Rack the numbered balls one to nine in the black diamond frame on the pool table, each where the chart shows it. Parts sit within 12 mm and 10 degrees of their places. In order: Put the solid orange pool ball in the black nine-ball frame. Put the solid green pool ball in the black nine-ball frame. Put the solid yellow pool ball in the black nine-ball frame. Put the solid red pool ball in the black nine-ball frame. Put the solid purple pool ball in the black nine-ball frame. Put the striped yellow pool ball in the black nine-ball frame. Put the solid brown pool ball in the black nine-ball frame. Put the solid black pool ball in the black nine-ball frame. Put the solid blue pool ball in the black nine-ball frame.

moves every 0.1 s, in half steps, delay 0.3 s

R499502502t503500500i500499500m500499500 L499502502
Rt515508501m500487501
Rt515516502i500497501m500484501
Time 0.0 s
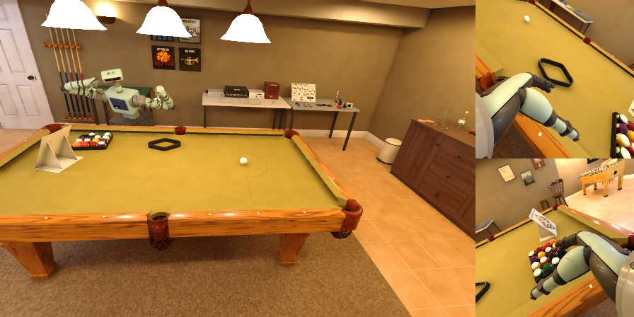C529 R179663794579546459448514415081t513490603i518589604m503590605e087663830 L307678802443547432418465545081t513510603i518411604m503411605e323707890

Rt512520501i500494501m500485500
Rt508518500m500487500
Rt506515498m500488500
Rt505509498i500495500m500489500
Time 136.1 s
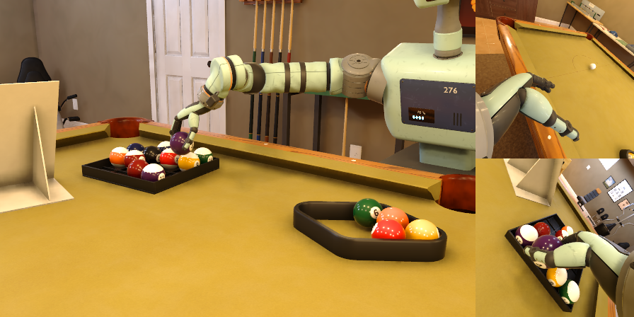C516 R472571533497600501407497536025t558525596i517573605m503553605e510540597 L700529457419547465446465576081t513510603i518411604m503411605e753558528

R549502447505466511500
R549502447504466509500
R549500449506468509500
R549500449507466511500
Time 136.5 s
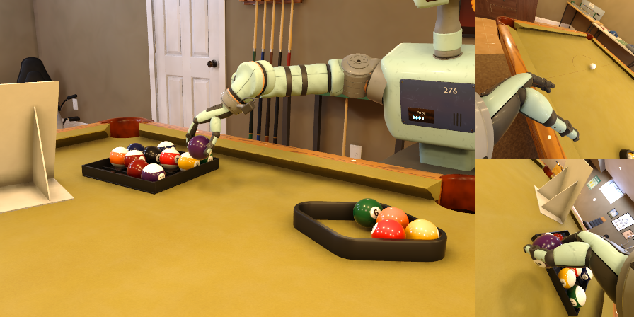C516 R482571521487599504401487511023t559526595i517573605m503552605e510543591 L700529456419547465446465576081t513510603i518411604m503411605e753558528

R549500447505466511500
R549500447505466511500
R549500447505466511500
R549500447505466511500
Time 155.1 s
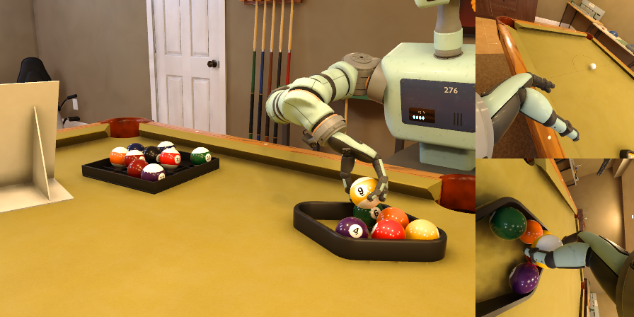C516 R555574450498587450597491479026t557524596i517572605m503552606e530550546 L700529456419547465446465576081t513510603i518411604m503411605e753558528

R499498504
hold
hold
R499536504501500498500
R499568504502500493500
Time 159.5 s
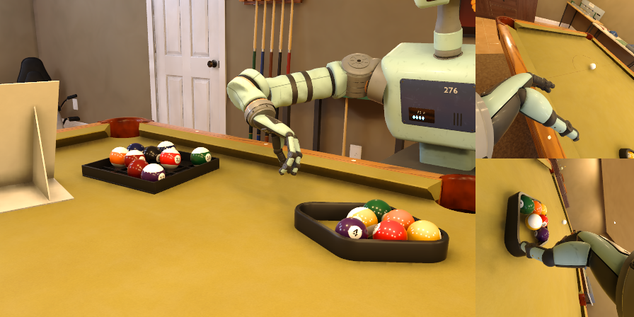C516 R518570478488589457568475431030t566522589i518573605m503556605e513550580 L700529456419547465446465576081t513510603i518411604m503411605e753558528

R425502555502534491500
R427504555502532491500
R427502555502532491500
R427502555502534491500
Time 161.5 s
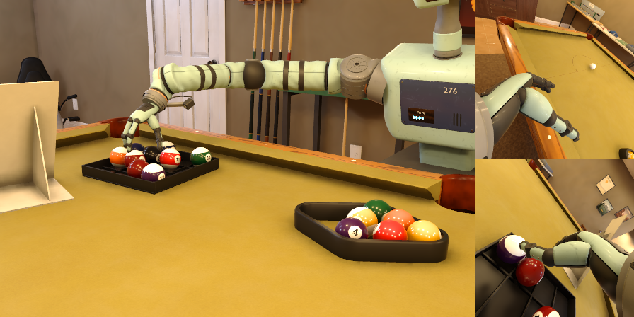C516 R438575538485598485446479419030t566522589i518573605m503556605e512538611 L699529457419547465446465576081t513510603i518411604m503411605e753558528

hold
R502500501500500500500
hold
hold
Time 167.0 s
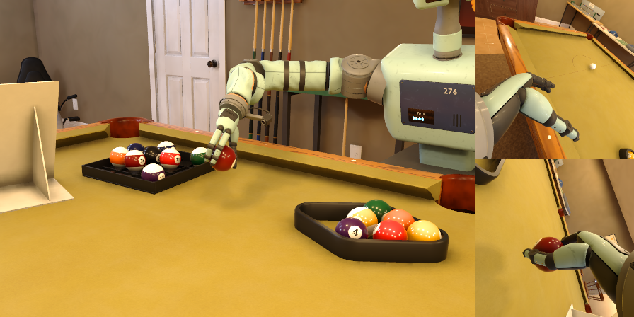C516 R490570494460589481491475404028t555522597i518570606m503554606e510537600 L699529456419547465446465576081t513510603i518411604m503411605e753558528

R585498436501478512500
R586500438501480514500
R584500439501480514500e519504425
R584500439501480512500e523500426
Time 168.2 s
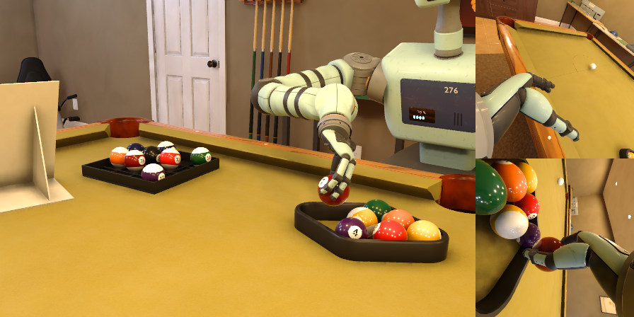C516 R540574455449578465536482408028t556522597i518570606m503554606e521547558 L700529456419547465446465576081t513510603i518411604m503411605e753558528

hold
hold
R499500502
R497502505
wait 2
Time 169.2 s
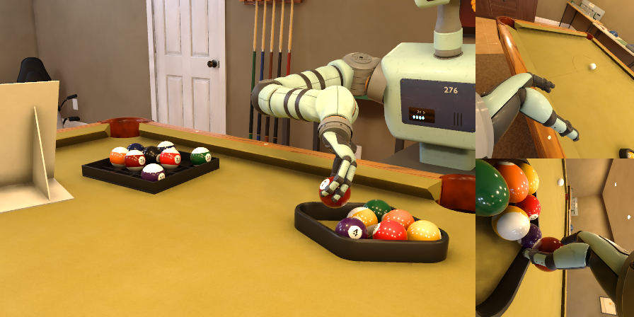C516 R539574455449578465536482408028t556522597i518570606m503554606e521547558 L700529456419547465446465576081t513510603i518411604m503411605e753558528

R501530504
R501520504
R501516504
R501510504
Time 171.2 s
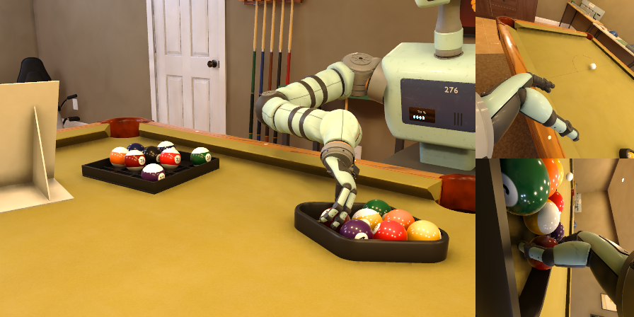C516 R540586455446578468533485407031t569519588i518572606m503554606e523555557 L700529456419547465446465576081t513510603i518411604m503411605e753558528

R505482505
R513460509m500504500e495470495
R506438517500502500500t498501501m501502500e488456503
R490428527500506498500t497502501i500501499e483454514
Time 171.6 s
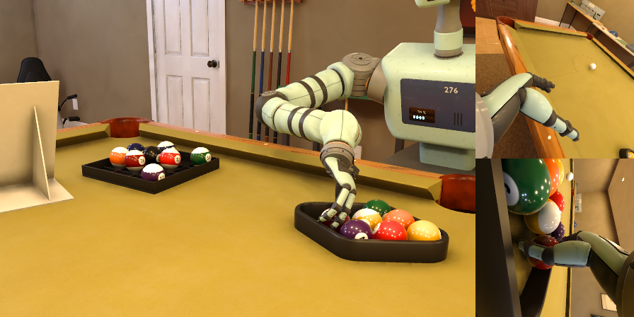C516 R540586455446578469533485407031t571519587i518572606m502553605e523555557 L700529456419547465446465576081t513510603i518411604m503411605e753558528

R467442549499510494500t496502502e473464542
R444462567496512491500e465474566
R432482576496514491500
R427498579498514490500
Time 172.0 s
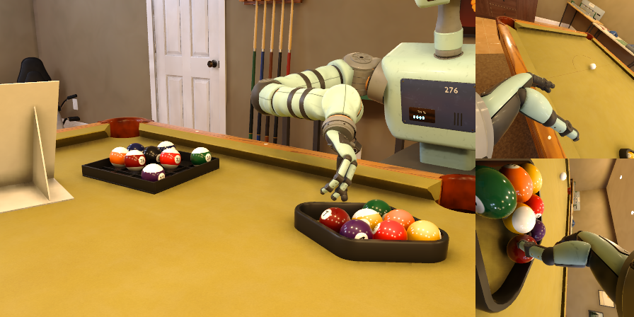C516 R539573460446578470530484406031t569521588i518572606m503556605e520547558 L700529456419547465446465576081t513510603i518411604m503411605e753558528

R426502578498514490500
R428504577498514490500
R429504579498516490500
R429504579498516490500
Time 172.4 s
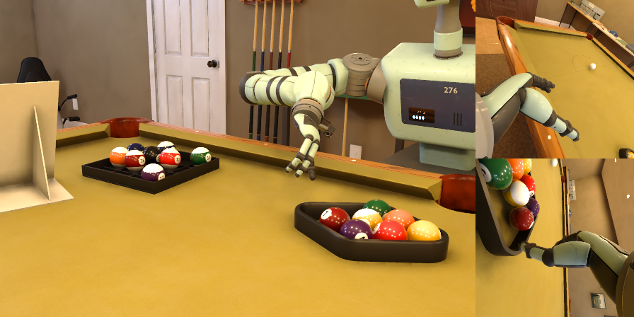C516 R524569476449581473519480404031t567521590i518573605m503556605e513543576 L700529456419547465446465576081t513510603i518411604m503411605e753558528

R428504577498514490500
R428504577500514490500
R428504577500516490500
R430504579500516490500
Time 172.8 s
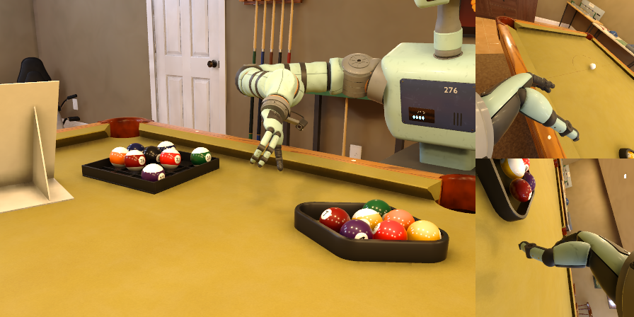C516 R508570494452584476506476403031t567521590i518573605m503556605e510540596 L700529456419547465446465577081t513510603i518411604m503411605e753558528

R430502579500516490500
R428502577500516490500
R430504577500514490500
R430504579501514487500
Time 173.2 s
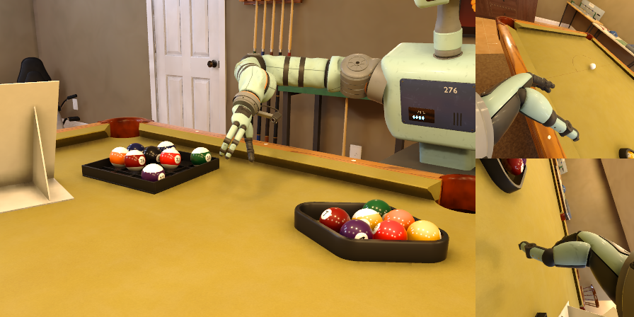C516 R495570509456588480495476403031t567521590i518573605m503556605e513534613 L700529456419547465446465577081t513510603i518411604m503411605e753558528

R430502579501516487500
R430502577501516487500
R430504577502516489500
R430504579502518489500
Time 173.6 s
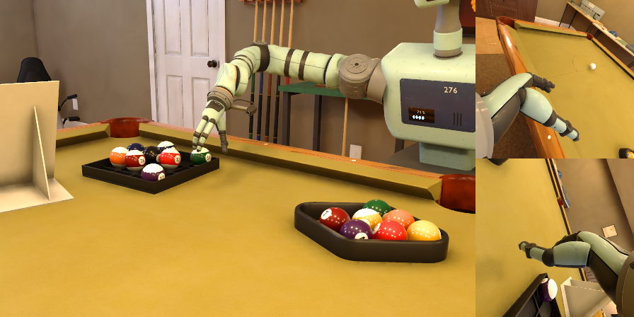C516 R477571528463592485480477405031t567521590i518573605m503556605e517526625 L700529457419547465446465576081t513510603i518411604m503411605e753558528

R430502579503518487500
R430502579503516487500
R432502576503516489500
R432504578503516489500
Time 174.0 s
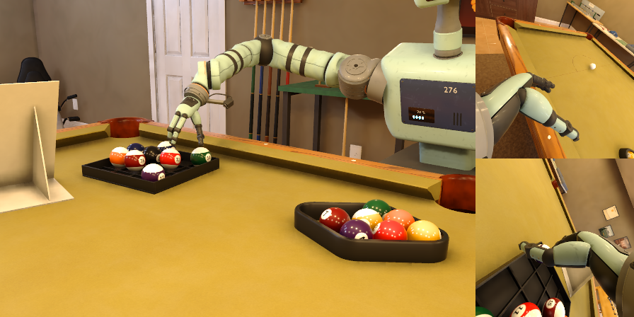C516 R461571545470595490466480408031t567521590i518573605m503556605e521521631 L699529457419547465446465576081t513510603i518411604m503411605e753558528

R434512576503516489500
R439520570503516489500e488518482
R453532553502512491500
R471538534501508496500
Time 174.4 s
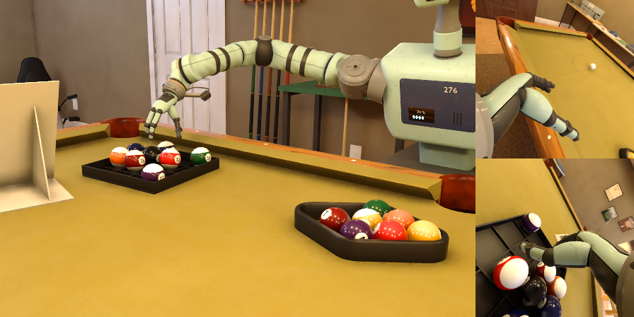C516 R446572563479598495454486412031t567521590i518573605m503556605e521522631 L699529457419547465446465577081t513510603i518411604m503411605e753558528

R488528517
hold
hold
hold
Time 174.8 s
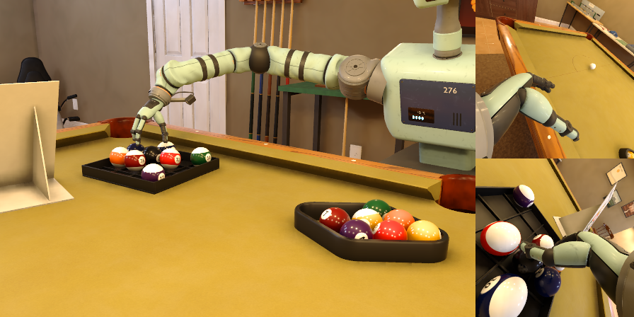C516 R437578572484599497447489416031t567521590i518573605m503556605e518527628 L699529457419547465446465576081t513510603i518411604m503411605e753558528

hold
hold
hold
R504500499
hold
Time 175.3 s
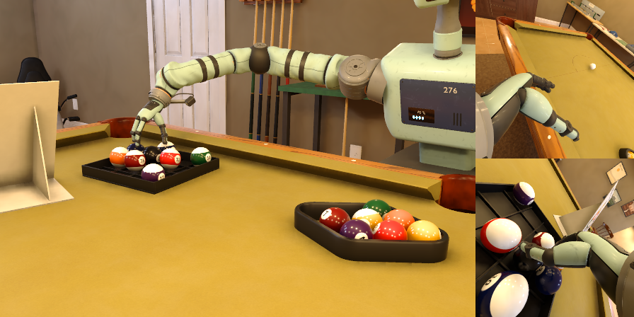C516 R437579573484599498446489416031t567521590i518573605m503556605e518527628 L699529457419547465446465576081t513510603i518411604m503411605e753558528

hold
hold
R504500501500514500500
R507500504498528500500
R508498506498530499500
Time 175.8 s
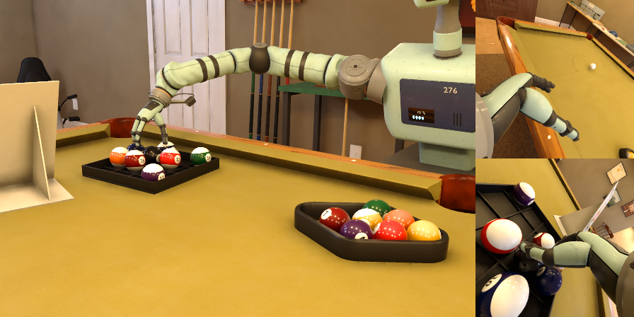C516 R437579573484599498446489416031t567521590i518573605m503556605e518527628 L699529457419547465446465576081t513510603i518411604m503411605e753558528

R507498504498530499500t499500500
R507498502498532500500
R509500502498532499500
R509500504498530499500
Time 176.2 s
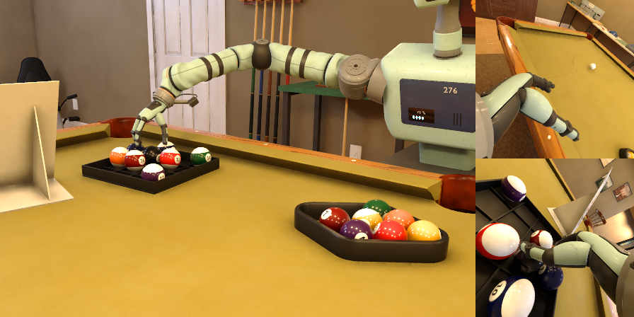C516 R438579574485599500431489428031t567521590i518573605m503556605e520524629 L699529457419547465446465576081t513510603i518411604m503411605e753558528

R507500504498530499500
R507500502498532499500
R508498500498532500500
R508498500498530500500
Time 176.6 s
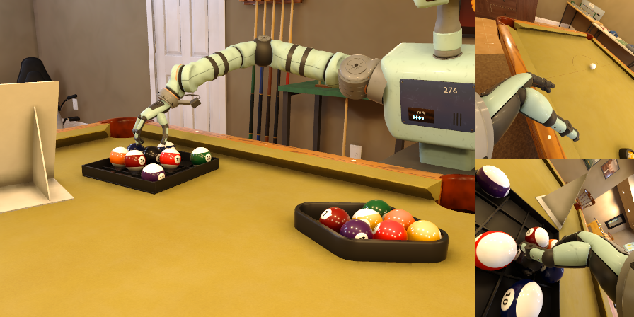C516 R439579574485599502416489446030t566521590i518573605m503556605e521522631 L699529457419547465446465576081t513510603i518411604m503411605e753558528

R509500502498532499500
R508500500498532499500
R508500500498530500500
R508498500498530500500
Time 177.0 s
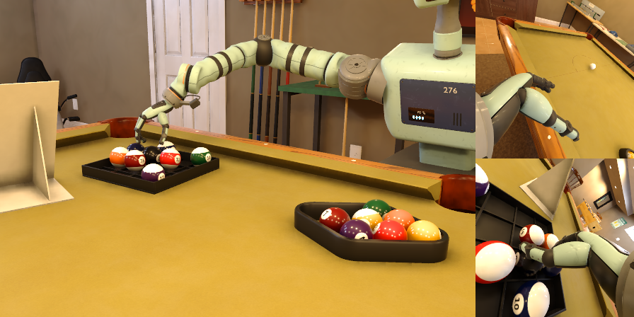C516 R441578574486599504406488468030t566521590i518573605m503556605e521522631 L699529457419547465446465576081t513510603i518411604m503411605e753558528

R508498500498532499500
R508500500498532499500
R508500500498530499500
R508500498498530500500
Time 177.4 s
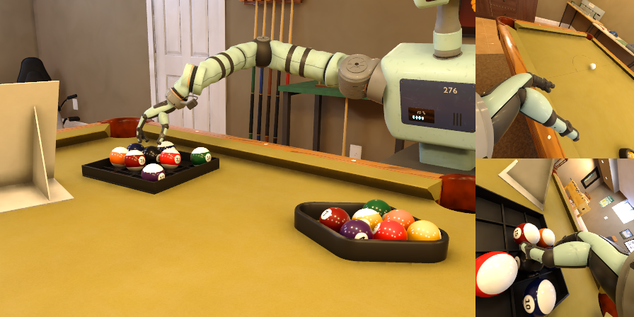C516 R442578574488599505401488492030t566521590i518573605m503556605e520523629 L699529457419547465446465576081t513510603i518411604m503411605e753558528

R508500498498532500500
R508500498498532499500
R508500498500530498500
R506498499500530500500
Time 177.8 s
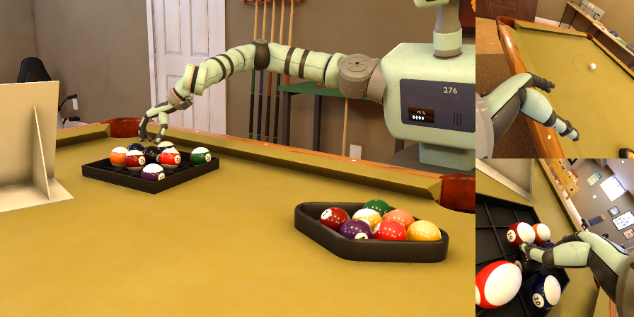C516 R443578574490599505401489513030t566521590i518573605m503556605e518524626 L699529457419547465446465576081t513510603i518411604m503411605e753558528

R507500496498530499500e487504472
R507500496498530499500
R506504499498530500500
R504530501500518500500
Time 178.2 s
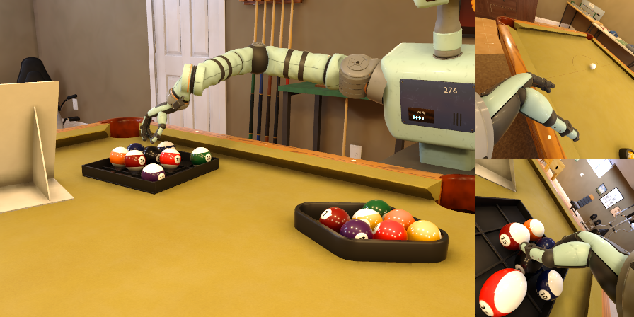C516 R445577574492600506408490539031t566521590i518573605m503556605e516527622 L699529457419547465446465576081t513510603i518411604m503411605e753558528

R502554500
R500550500
R500534500
R502524500
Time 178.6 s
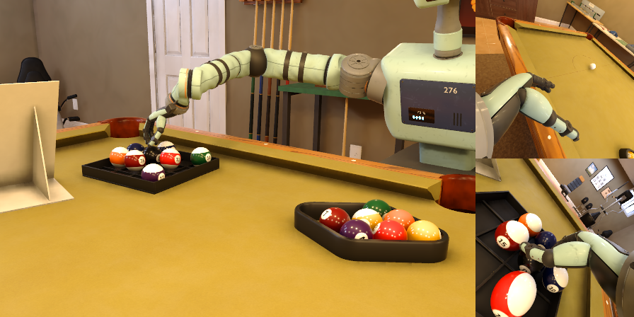C516 R446582573494600506416491554031t566521590i518573605m503556605e514529617 L700529456419547465446465576081t513510603i518411604m503411605e753558528

R501518498
R501514498
R501512496
hold
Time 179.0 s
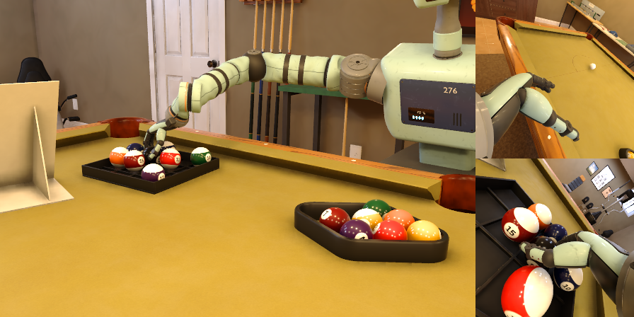C516 R446589572494600506416492554031t566521590i518573605m503556605e513532616 L699529457419547465446465576081t513510603i518411604m503411605e753558528

hold
hold
Rt493503505i499495500m500497500
hold
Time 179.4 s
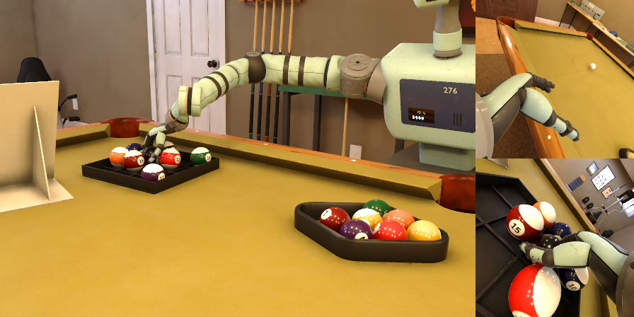C516 R445591572494600506416491554031t566521590i518573605m503556605e513533615 L699529457419547465446465576081t513510603i518411604m503411605e753558528

Rt493503505
Rt492504504i500497500
Rt492506504i501496500m500499500
Rt491506503m500498499
Rt492506503m501496499
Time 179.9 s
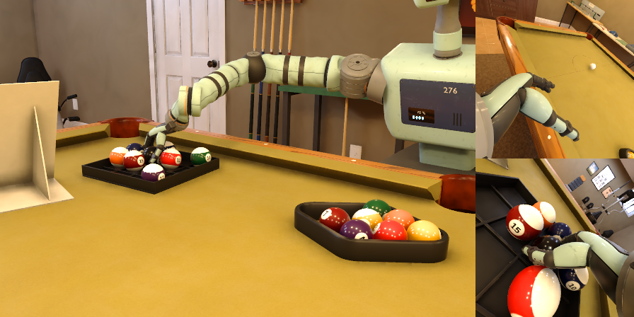C516 R445591572494600506416491554026t559522595i517570605m503553605e513533615 L699529457419547465446465576081t513510603i518411604m503411605e753558528

Rt494507502m501495499
Rt497508500i501495500
hold
hold
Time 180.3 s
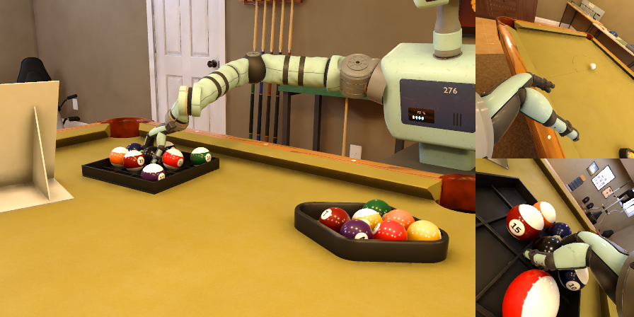C516 R445591572494600506416491554028t555521598i518570605m503554606e513533615 L699529457419547465446465576081t513510603i518411604m503411605e753558528

hold
hold
R502498501
hold
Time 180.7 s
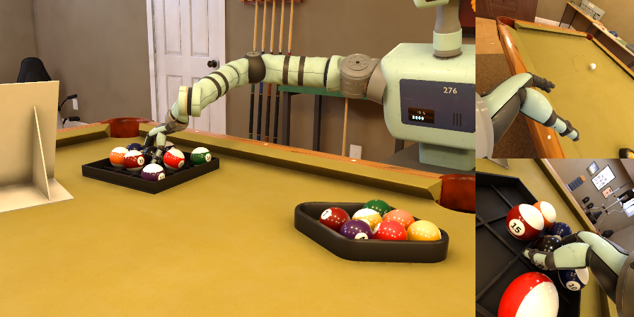C516 R445591572494600506416491554027t556522597i519570605m504552606e513533615 L699529457419547465446465576081t513510603i518411604m503411605e753558528

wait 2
R500484502
R502466501
R504444499
R509428494498498500500
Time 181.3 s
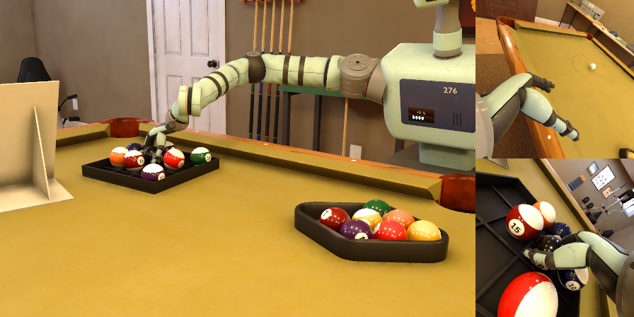C516 R445591572494600506416491554027t556522597i519570605m504552606e513533615 L699529457419547465446465576081t513510603i518411604m503411605e753558528

R533430474494490499500
R557444453492484500500
R571468438492480500500
R578490430491480498500
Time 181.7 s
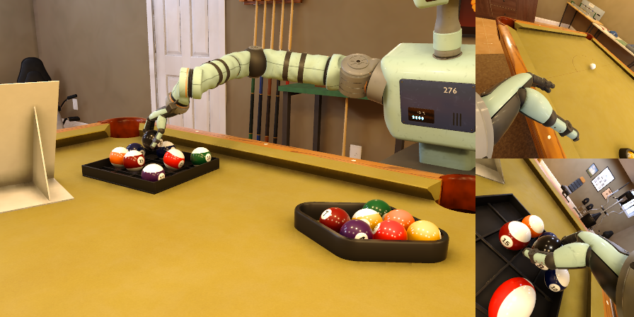C516 R447577570494600505415492552027t556522597i519570605m504552606e514529616 L699529457419547465446465576081t513510603i518411604m503411605e753558528

R579498427489480498500
R579502427489480498500
R579504427491480498500e492498475
R581504427491480496500
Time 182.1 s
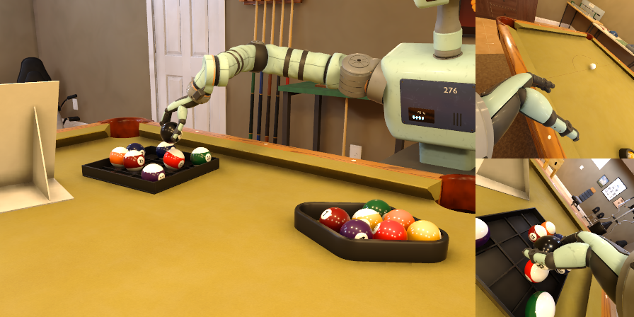C516 R462571556493600497408495540027t556522597i519570605m504552606e515525618 L699529457419547465446465576081t513510603i518411604m503411605e753558528

R581502427491480496500
R581502427491480498500
R581502427491480498500
R580504429493480496500
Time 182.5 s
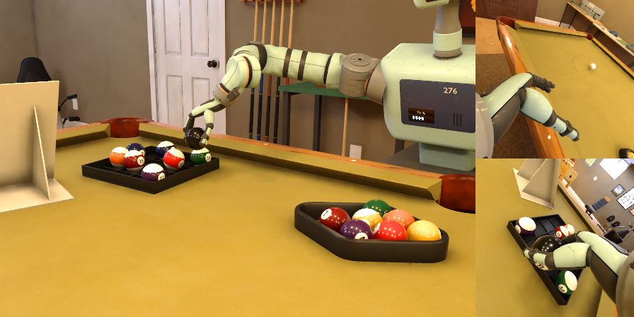C516 R480572540495599490403498526027t556522597i519570605m504552606e513526614 L699529456419547465446465576081t513510603i518411604m503411605e753558528

R580504429493478496500
R579502427491478496500
R577500428491480496500
R578502430493480496500
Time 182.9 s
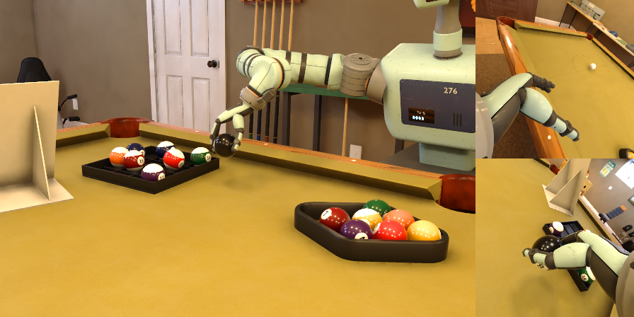C516 R497572523499599484401501510027t556522597i519570605m504552606e511528603 L700529456419547465446465576081t513510603i518411604m503411605e753558528

R578502430493480496500
R580502429493480496500
R578502430493480496500
R577502428493478496500
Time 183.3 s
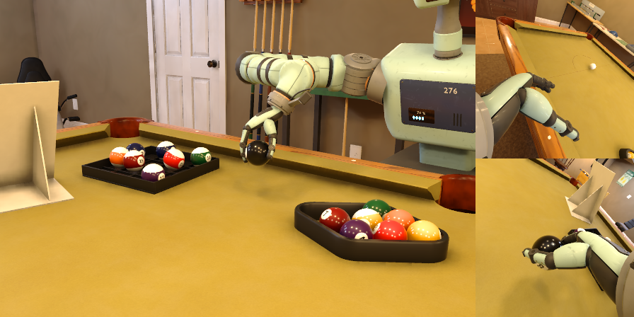C516 R515573506505598479400504494027t556522597i519570605m504552606e511531589 L700529456419547465446465576081t513510603i518411604m503411605e753558528

R577502428493478496500
R576502430492480494500
R574506431492480494500
R571510436492482494500
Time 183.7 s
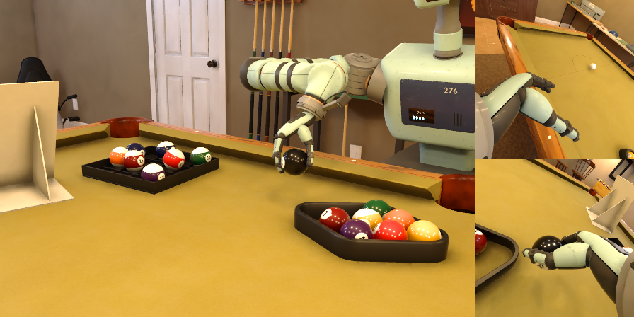C516 R532573490511597477403506478027t556522597i519570605m504552606e513534573 L700529456419547465446465576081t513510603i518411604m503411605e753558528

R559518447493486496500
R542524461493490498500
R521518483496494499500
hold
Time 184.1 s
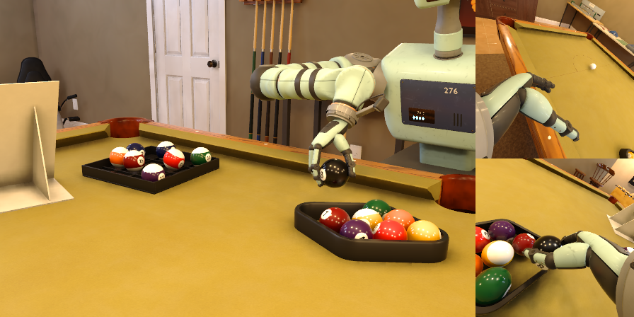C516 R549575474519595475407509465027t556522597i519570605m504552606e520538557 L700529456419547465446465576081t513510603i518411604m503411605e753558528

hold
R499500502
hold
R500508502501500498500
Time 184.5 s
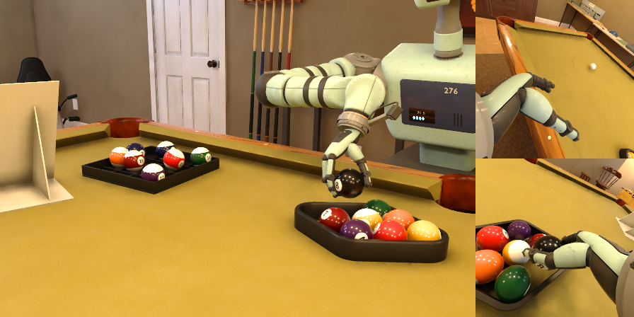C516 R553578470521594474408509461027t556522597i519570605m504552606e523541553 L700529456419547465446465576081t513510603i518411604m503411605e753558528

R499518504505500497500
R499544506
R499564504
R499552502
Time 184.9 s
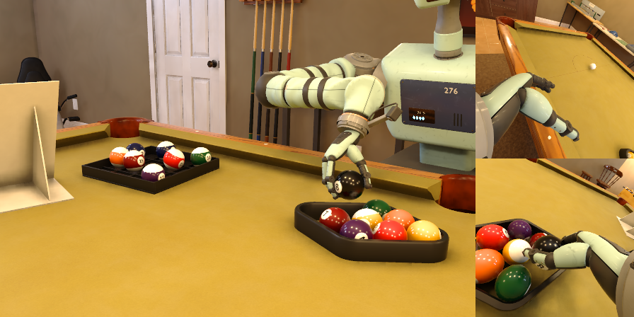C516 R553579470522594475409510461027t556522597i519570605m504552606e523542553 L700529456419547465446465576081t513510603i518411604m503411605e753558528

R500528502
R501512504
R501508504
hold
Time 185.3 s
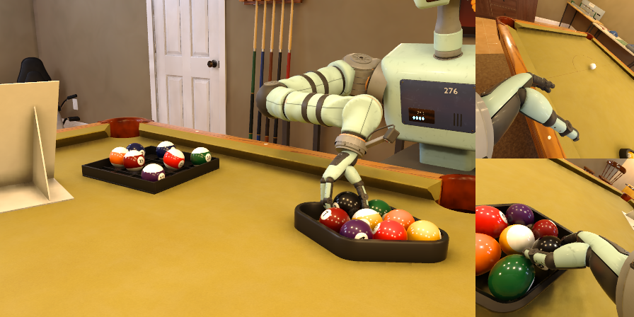C516 R553590470522595476409511461026t556522597i519570605m504552606e524548553 L700529456419547465446465576081t513510603i518411604m503411605e753558528

hold
hold
hold
hold
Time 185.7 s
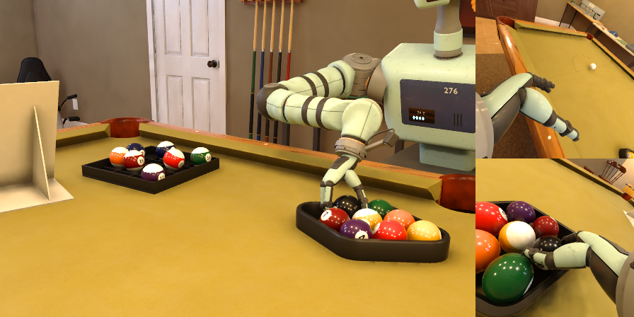C516 R553591471522595476409511461026t557523597i519570605m504552606e524549553 L700529456419547465446465576081t513510603i518411604m503411605e753558528

R499500504
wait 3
Rt505495497i500504500m500503500
Ri500506500
Rt505495497i500506500
R500502502t505494497i500502500m500502500
Rt505497496i500498500m500500499
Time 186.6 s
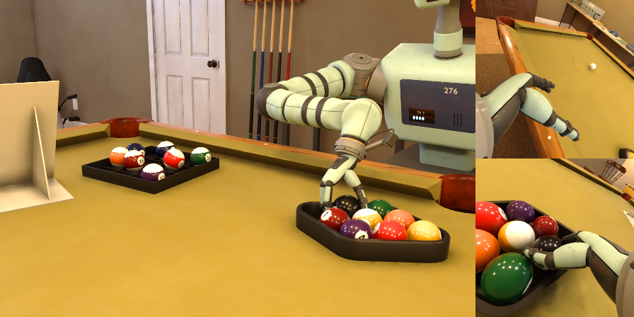C516 R553591471522595476409511461027t557522596i519571605m504552606e524549553 L700529456419547465446465576081t513510603i518411604m503411605e753558528

Rt505500496i500497500m501499499
Rt505502497i500497500m500498500
Rt504503497
Rt504502497m500497500
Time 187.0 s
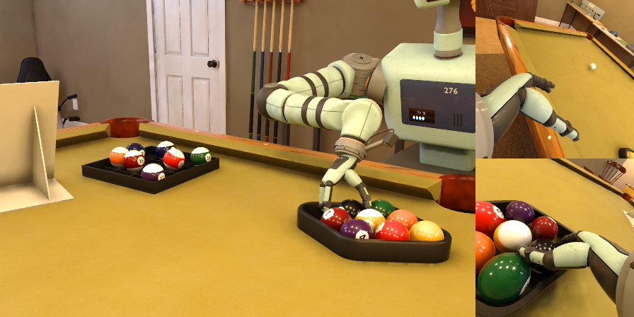C516 R553591471522595476409511461037t564516592i519575605m504556606e524549553 L700529456419547465446465576081t513510603i518411604m503411605e753558528

Rm500497500
Rt501501499
hold
R501498504m500499500
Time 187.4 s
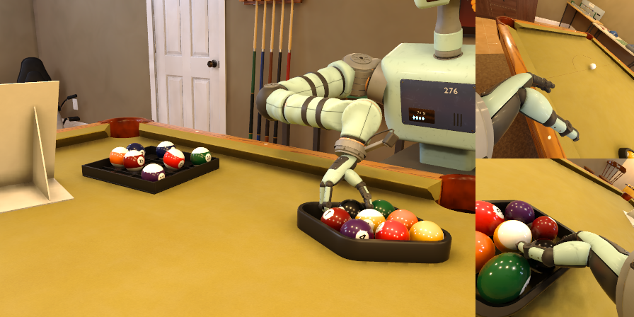C516 R553591471522595476409511461032t570519588i519573605m504554606e524549553 L700529456419547465446465576081t513510603i518411604m503411605e753558528

R496480507m500500499
R487458513m500502499
R477438522500502502500m500503499
R467428533501502506500t499500501m500502500
R448444550502502510500t497501502
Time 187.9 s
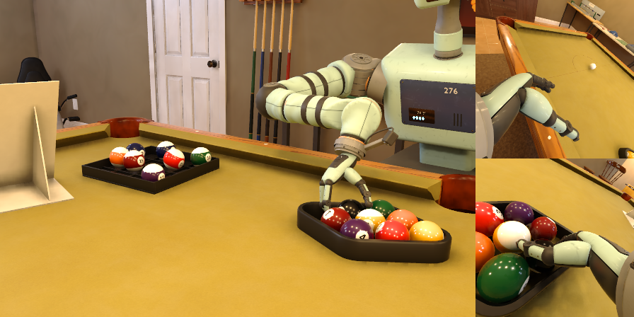C516 R552589471522595476409511461031t571519587i519573605m504554606e523548554 L700529456419547465446465576081t513510603i518411604m503411605e753558528

R431466564501504514500t496502502i499500500e468476565
R423484572502504516500t497502502e469488575
R419496575504504516500
R419502575504504516500t499501501
